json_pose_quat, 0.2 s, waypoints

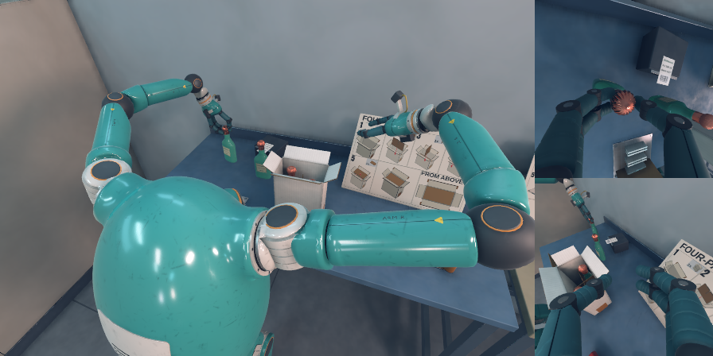R 471 -333 1200, 48 70 -53, 82 -57 0, 33, tips 0 -25 145, 12 24 147, -12 24 147. L 617 256 1021, 20 -34 -92, -4 -94 34, 23, tips 0 20 146, 12 -20 147, -12 -21 146. Base. Camera -283 -349 1624, 69 32 -64, 38 -92 -5
{"right": {"position": [0.471, -0.333, 1.200], "rotation": [0.225, -0.775, -0.406, -0.430], "gripper": 0.033, "thumb": [0.000, -0.025, 0.145], "index": [0.012, 0.024, 0.147], "middle": [-0.012, 0.024, 0.147]}, "left": {"position": [0.617, 0.256, 1.021], "rotation": [0.174, 0.979, -0.003, 0.102], "gripper": 0.023, "thumb": [0.000, 0.020, 0.146], "index": [0.012, -0.020, 0.147], "middle": [-0.012, -0.021, 0.146]}, "base": [0.000, 0.000, 0.000]}

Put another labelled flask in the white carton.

{"right": {"rotation": [0.225, -0.774, -0.406, -0.430], "middle": [-0.012, 0.025, 0.147]}, "left": {"position": [0.616, 0.256, 1.020], "rotation": [0.177, 0.978, -0.008, 0.107], "gripper": 0.007, "thumb": [0.000, 0.005, 0.139], "index": [0.012, -0.007, 0.143], "middle": [-0.012, -0.008, 0.143]}}
